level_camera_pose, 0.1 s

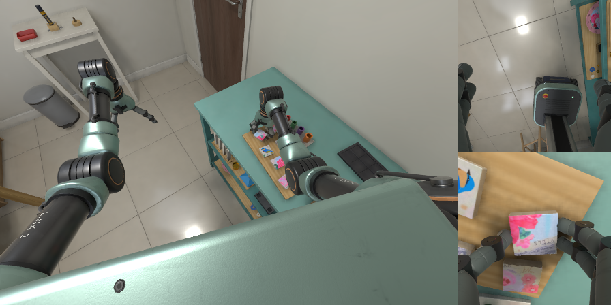R 153 697 501, 0 100 0, -76 0 65, 47, tips 0 -32 146, 12 31 147, -12 31 147. L -380 566 456, 0 100 0, 97 0 25, 126, tips 0 75 145, 12 -74 147, -12 -74 147. Base. Camera 727, 0 87 50, 100 0 0
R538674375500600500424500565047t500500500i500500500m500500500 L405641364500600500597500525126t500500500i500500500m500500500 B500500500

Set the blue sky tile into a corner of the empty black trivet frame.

R538674375500600500424500565032t500507497i500495498m500496498 L405642364
